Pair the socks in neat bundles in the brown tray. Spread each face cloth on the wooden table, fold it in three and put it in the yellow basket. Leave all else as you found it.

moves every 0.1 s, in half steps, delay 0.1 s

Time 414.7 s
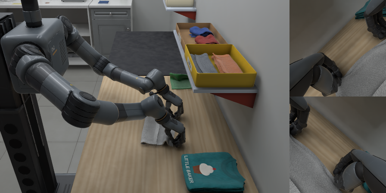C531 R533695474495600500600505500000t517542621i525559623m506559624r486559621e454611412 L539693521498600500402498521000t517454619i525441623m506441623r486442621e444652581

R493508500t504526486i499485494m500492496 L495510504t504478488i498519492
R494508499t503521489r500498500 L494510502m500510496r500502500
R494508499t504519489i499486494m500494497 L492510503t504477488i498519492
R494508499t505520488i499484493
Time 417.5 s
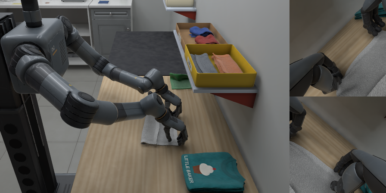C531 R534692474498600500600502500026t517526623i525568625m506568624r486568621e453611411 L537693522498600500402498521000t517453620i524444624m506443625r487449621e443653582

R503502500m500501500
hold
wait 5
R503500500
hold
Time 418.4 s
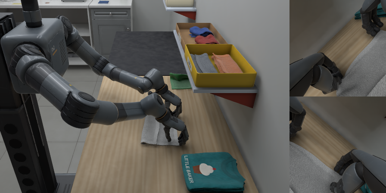C531 R535693474498600500600502500029t516524623i526570625m506569624r485570621e453611411 L537693522498600500402498521000t517453620i524444624m506443625r487449621e443653582

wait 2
R503502500
R506502501
R507502500
R507502500
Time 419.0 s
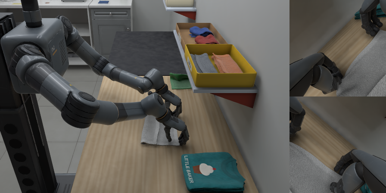C531 R535693474498600500600502500029t516524623i526570625m506569624r485570621e454611412 L537693522498600500402498521000t517453620i524444624m506443625r487449621e443653582

hold
hold
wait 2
R500506500
R500508500
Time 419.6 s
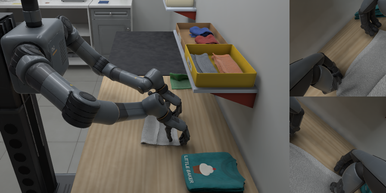C531 R536693474498600500600502500029t516524623i526570625m506569624r485570621e454611412 L537693522498600500402498521000t517453620i524444624m506443625r487449621e443653582

R501508502
R503508500
R502508499
R500508500
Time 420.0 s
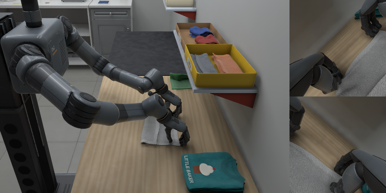C531 R536694474498600500600502500029t516524623i526570625m506569624r485570621e454612412 L537693522498600500402498521000t517453620i524444624m506443625r487449621e443653582

R500510500
hold
hold
L500512503
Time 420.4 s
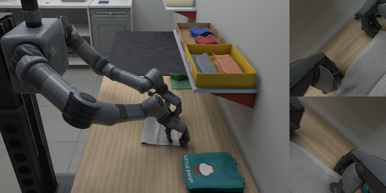C531 R536695474498600500600502500029t516524623i526570625m506569624r485570621e454612413 L537693522498600500402499521000t517453620i524444624m506443625r487449621e443653582

Rt501500501
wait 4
R500510500501500502500
R500510500501500504500
R500508500
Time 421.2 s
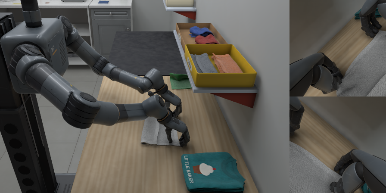C531 R536695474497600500600503500029t517524624i526570625m506569624r485570621e454612413 L537693522498600500402498521000t517453620i524444624m506443625r487449621e443653582

hold
R500508500
Rt501499500
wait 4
R501510502m500501501
Rt500504499i500498499m500499500r500495500
R498508501t501512497i500494498m500497499r501494500
R497508500t502523493i499488497m500494498
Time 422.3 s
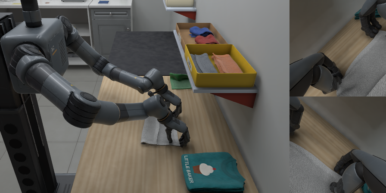C531 R536695474496600500600504500025t516526623i525567624m506569624r486566621e454612413 L537693522498600500402498521000t517453620i524444624m506443625r487449621e443653582

R497508500t504533487i499483495m500491497
Rt504529487i499484495m500491497r500498500
R497504500t503521491i499487496m500492498r500497500
R497506500t503520491i499485495m500492498r500497500
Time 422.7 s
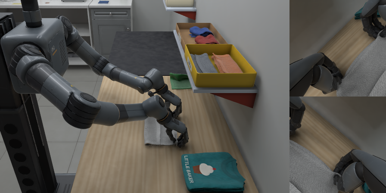C531 R535695474497600500600503500002t518544619i525561623m506563623r486563621e454612413 L537693522498600500402498521000t517453620i524444624m506443625r487449621e443653582

R497508500500500503500t503521490m500492498r500497500
Rt503522489i499482494m500490497r500496500
R496510501
Rt503523488i498481493m500490496r500497500
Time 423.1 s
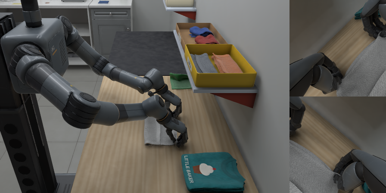C531 R535695474496600500600504500001t518544620i525561624m506561624r486559621e454612412 L537693522498600500402498521000t517453620i524444624m506443625r487449621e443653582

R494510499i498480492m500489496r500497500
R493510500t504524487
Rt504525487
R494510499i498479492m500489496
